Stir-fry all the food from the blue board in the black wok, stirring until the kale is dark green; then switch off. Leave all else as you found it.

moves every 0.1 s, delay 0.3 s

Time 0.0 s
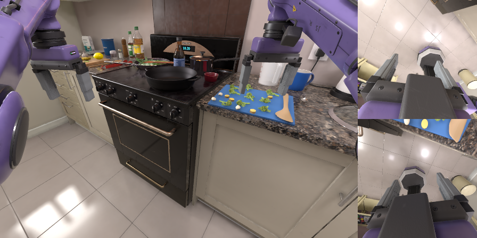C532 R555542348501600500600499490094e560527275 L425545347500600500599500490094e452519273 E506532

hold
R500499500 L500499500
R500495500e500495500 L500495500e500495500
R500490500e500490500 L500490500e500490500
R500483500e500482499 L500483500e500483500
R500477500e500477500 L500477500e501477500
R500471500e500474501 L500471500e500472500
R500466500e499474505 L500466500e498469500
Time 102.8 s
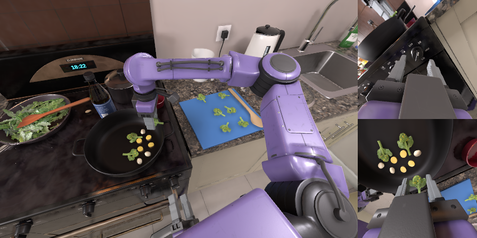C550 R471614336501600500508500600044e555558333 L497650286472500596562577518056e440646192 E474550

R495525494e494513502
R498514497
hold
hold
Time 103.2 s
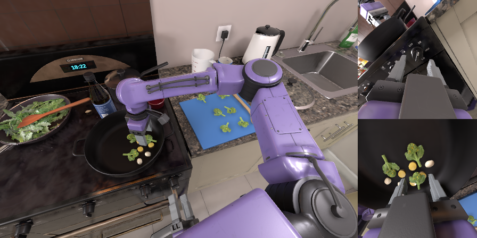C550 R466626331500600500517500598056e550562334 L497650286472500596562577518056e440646192 E474550

hold
hold
R501489501500502500500
R504478502500504500500
R511463506500507500500
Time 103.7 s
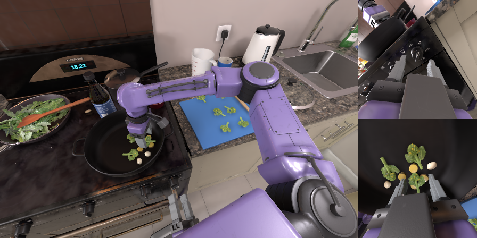C550 R466627330500600500518500598056e550563334 L497650286472500596562577518056e440646192 E474550

R519453510500509500505e521475494
R533451517500510500500e533478493
R546455524500511500500e545483491
R558466530500511500500e553492490
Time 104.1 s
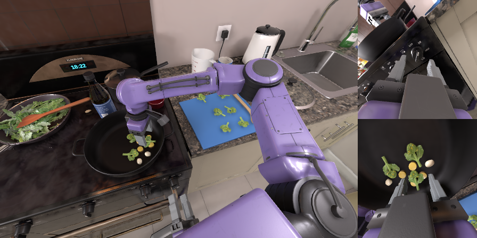C550 R468621331500600500522500598057e553558333 L497650286472500596562577518056e440646192 E474550

R565478534500511500500
R569491536499511499500
R571501537499511499500
R571509537499511499500e557517481
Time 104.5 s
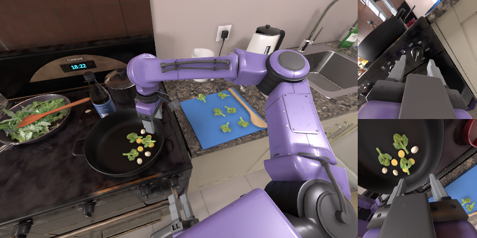C550 R481608338499600500533500594061e567554331 L497650286472500596562577518056e440646192 E474550

R571515536500511499500e553522480
R571519536500511499500e548524479
R570522536500512499500e543523478
R569525536500512499500e539522477
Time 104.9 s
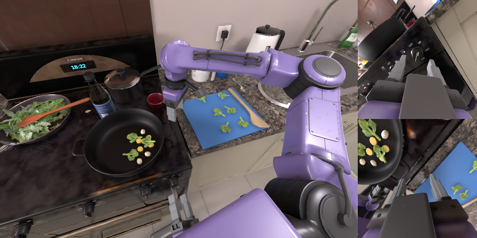C550 R501608349499600500543501590061e584558325 L497650286472500596562577518056e440646192 E474550

R568527535500512499500
R563527533500511499500
R557525529501511500500
R546521523501509500500
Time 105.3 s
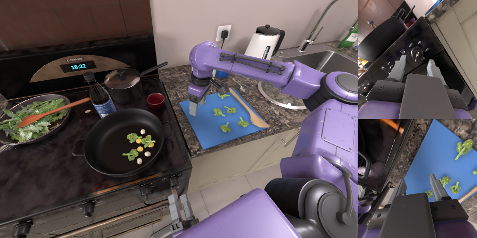C550 R522614360500600500554501584061e597565319 L497650286472500596562577518056e440646192 E474550

R535516518501508500500
R523510511
R512505506
hold
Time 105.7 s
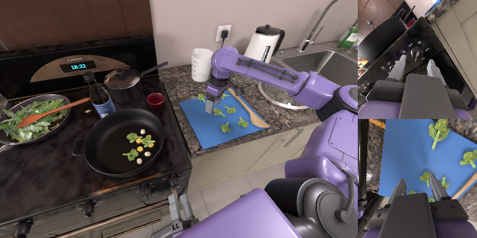C550 R539621369499600500563500578061e603569314 L497650286472500596562577518056e440646192 E474550

hold
hold
hold
hold
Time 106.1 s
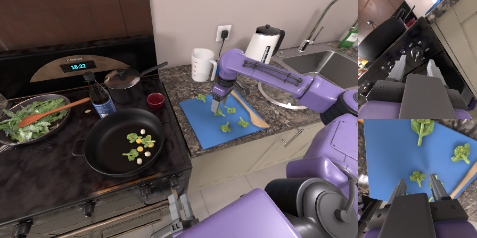C550 R543623371500600500565500576061e604569313 L497650286472500596562577518056e440646192 E474550

hold
R499499500
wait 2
R500509499500498500500
R500518498500495500500
R501524497
R501524498500495500500
R501517499
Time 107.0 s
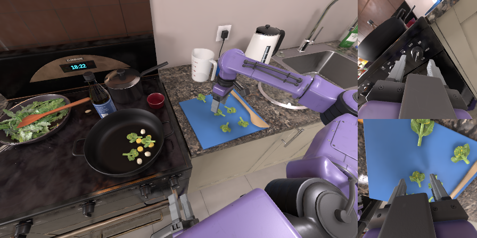C550 R543625371500600500564500577061e604570313 L497650286472500596562577518056e440646192 E474550

hold
R499504500500499500500
R500501500500500500497
R500500500500500500496
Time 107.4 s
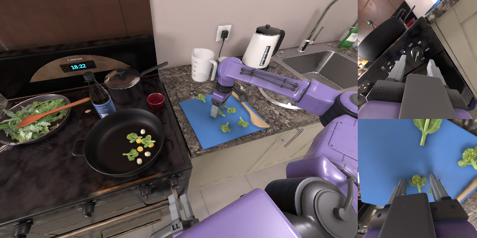C550 R543631370500600500561500579061e604571313 L497650286472500596562577518056e440646192 E474550

R500500500
R500500500500500500497
hold
R500500500500500500497
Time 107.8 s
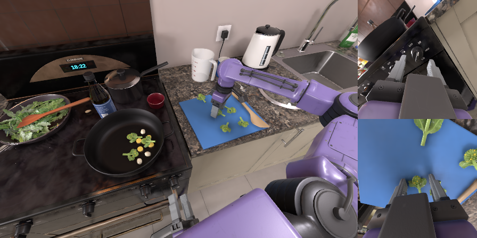C550 R543631370500600500561500580057e604571313 L497650286472500596562577518056e440646192 E474550

hold
R500500500500500500497
hold
R500500500500500500497
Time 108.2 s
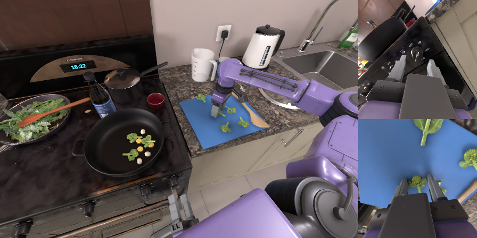C550 R543631370500600500561500580051e604571313 L497650286472500596562577518056e440646192 E474550

hold
R500500500500500500497
hold
hold
